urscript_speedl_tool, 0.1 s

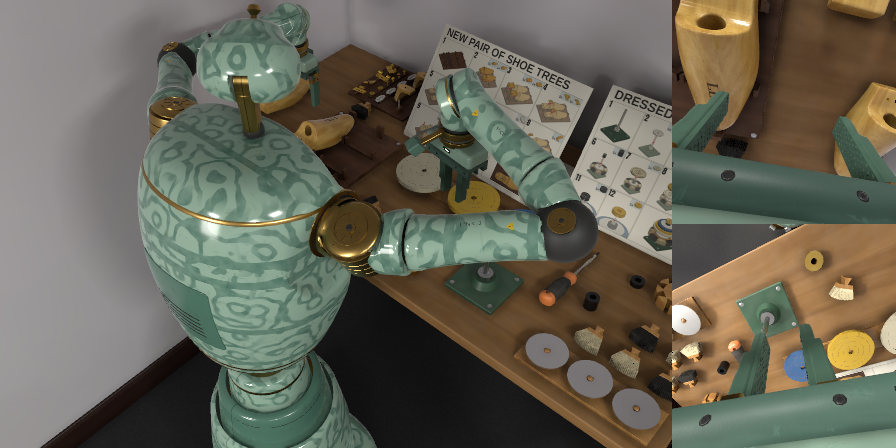R 168 864 943, 0 100 0, -58 0 82, 30. L -150 1011 1500, 2 100 0, -70 1 72, 101. Base. Camera 1982, -4 71 71, 100 6 0

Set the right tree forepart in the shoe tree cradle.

speedl(in_tool([0.000, 0.000, 0.000, 0.00, 0.00, 0.00]), a=5) # right
rq_move(186) # right
speedl(in_tool([-0.041, 0.218, 0.021, 0.00, -0.09, 0.04]), a=5) # left
rq_move(20) # left
set_base([0.000, 0.000, 0.00])
